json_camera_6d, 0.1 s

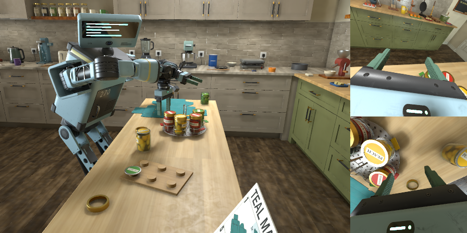R -59 -30 1324, -1 95 32, -46 28 -84, 81. L 149 -220 1590, 90 37 -23, -35 30 -89, 94. Base. Camera 553, 1 -95 -32
{"right": {"position": [-0.059, -0.030, 1.324], "rotation": [0.887, 0.153, -0.435, -0.461, 0.284, -0.840], "gripper": 0.081}, "left": {"position": [0.149, -0.220, 1.590], "rotation": [0.262, -0.879, -0.398, -0.353, 0.296, -0.887], "gripper": 0.094}, "base": [0.000, 0.000, 0.000]}

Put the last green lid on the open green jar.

{"right": {"position": [-0.075, -0.012, 1.271], "rotation": [0.957, 0.099, -0.274, -0.291, 0.309, -0.905], "gripper": 0.081}, "left": {"position": [0.149, -0.220, 1.590], "rotation": [0.262, -0.879, -0.398, -0.353, 0.297, -0.887], "gripper": 0.094}, "base": [0.000, 0.000, 0.000]}
